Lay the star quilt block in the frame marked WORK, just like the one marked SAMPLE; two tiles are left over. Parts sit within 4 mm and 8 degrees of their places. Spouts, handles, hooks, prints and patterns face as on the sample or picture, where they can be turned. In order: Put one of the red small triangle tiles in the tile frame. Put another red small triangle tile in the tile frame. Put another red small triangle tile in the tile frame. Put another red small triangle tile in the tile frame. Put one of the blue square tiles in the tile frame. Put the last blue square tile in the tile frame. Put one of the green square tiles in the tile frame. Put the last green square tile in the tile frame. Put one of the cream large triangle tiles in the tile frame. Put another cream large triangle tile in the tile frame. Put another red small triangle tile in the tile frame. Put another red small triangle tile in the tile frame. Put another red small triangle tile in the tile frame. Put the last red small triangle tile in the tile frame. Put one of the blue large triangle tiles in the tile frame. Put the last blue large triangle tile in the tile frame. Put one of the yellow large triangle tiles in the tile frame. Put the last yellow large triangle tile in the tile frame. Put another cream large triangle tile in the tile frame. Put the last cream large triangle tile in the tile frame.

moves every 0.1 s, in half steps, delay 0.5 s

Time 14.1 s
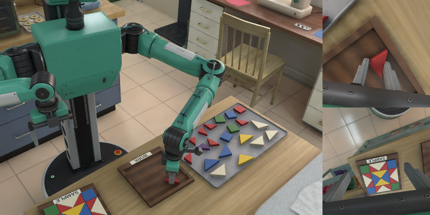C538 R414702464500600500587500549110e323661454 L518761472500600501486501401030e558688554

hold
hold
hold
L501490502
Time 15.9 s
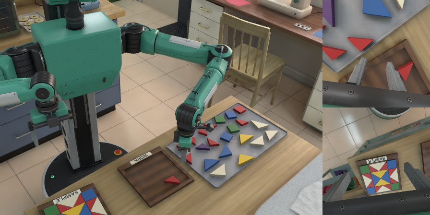C538 R414702464500600500587500549110e323661455 L531750494500600500489500401041e570682578

L557506598502498499500
L557512598500496500500
L557518598
L551518586
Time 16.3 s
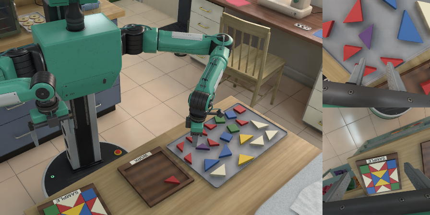C538 R414702464500600500587500549110e323662455 L544750515500600500491500400041e574681603

L541520570502498499500
L526520548
L515516529
L507508514
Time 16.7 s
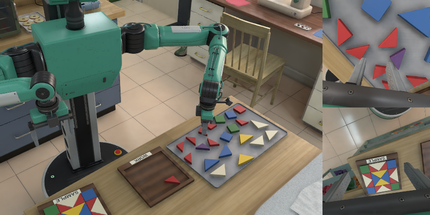C538 R414702464500600500587500549110e323661454 L556751535500600500493500400041e571679626

hold
L498498501
hold
hold
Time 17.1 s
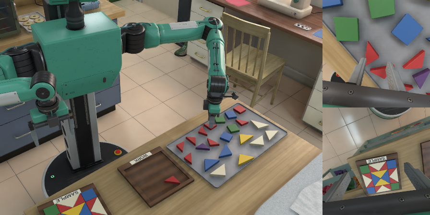C538 R414702464500600500587500549110e323661454 L565756550499600500494500400041e567679641

hold
hold
L497498499
hold
